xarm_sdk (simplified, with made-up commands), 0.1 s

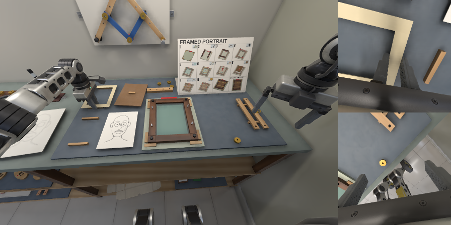R 349 -361 174, 0 0 -100, -57 -82 0, 110. L 591 349 29, 0 0 -100, -100 0 0, 21. Base. Head -3 48. Camera 119 -5 472, 67 -4 -74, -6 -100 0
right.set_servo_cartesian([349.2, -361.4, 174.3, -179.8, -0.1, -35.1])
right.set_gripper_position(850)
left.set_servo_cartesian([591.5, 348.6, 29.0, -179.7, 0.0, -89.7])
left.set_gripper_position(164)
base.move(0.0, 0.0, 0.0)
head.move(-3.5, 48.0)

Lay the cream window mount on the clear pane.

left.set_servo_cartesian([591.3, 346.6, 44.0, -179.8, 0.0, -89.7])
left.set_gripper_position(146)
